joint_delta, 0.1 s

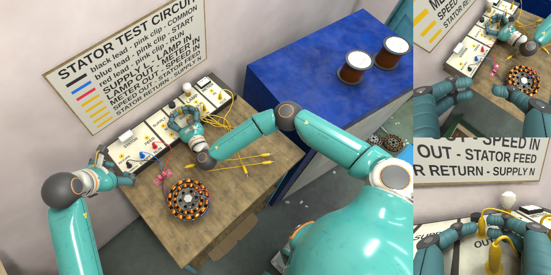R joints 105 32 -93 77 1 -89 -159, 746 -99 53, 93 -36 -6, -36 -93 3, 14, tips 0 -16 129, 12 15 130, -12 15 130. L joints 115 71 -60 73 -69 84 -125, 637 215 217, 23 -46 -86, -92 -39 -4, 29, tips 0 24 130, 12 -23 131, -12 -22 131. Torso joints 386. Base. Camera 253 241 942, 34 -32 -88, -73 -68 -3

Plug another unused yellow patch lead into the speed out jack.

R502502501503501499499520t500491501i500509501m500512501 L500500500500500500500501t500500500i500500500m500500500 B500500500
